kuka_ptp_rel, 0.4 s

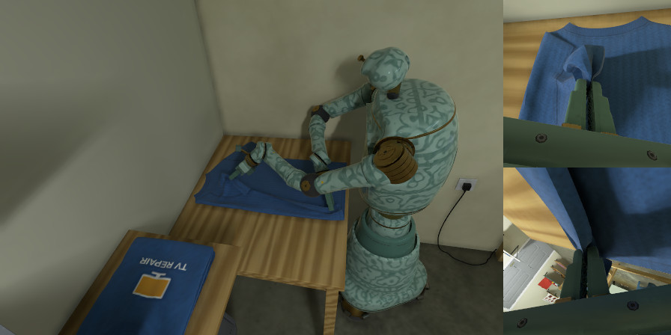R joints 70 12 -101 108 87 -43 112, 256 148 40, -31 69 -66, -29 -73 -62, 4. L joints 61 -5 -46 55 13 -81 57, 716 57 81, 74 19 -64, -6 -93 -35, 5. Torso joints 299. Base. Camera 238 1051 1042, 27 -72 -64, -96 -25 -12

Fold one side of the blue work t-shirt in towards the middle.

R: PTP_REL {A1 -2.61, A2 2.49, A3 0.16, A4 1.77, A5 -6.47, A6 2.53, A7 0.04}
R: GRIP(0.0)
L: PTP_REL {A1 0.51, A2 -2.64, A3 -3.04, A4 -7.87, A5 -3.02, A6 6.91, A7 0.06}
L: GRIP(0.0)
